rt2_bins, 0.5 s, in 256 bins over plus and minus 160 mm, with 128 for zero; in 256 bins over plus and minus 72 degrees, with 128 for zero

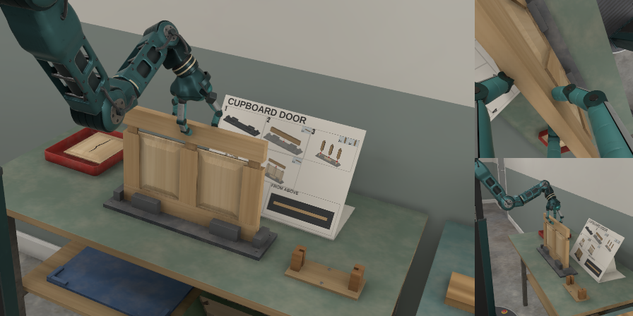R 238 452 276, 1 1 -100, -96 -27 -1, 63, tips 0 -57 154, 5 3 149, -49 28 152. Base. Camera 566 -855 905, -14 88 -46, 98 19 7

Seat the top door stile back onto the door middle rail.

0 128 128 115 128 128 128 154 128 128 128 128 128 128 128 128 128 128 128 128
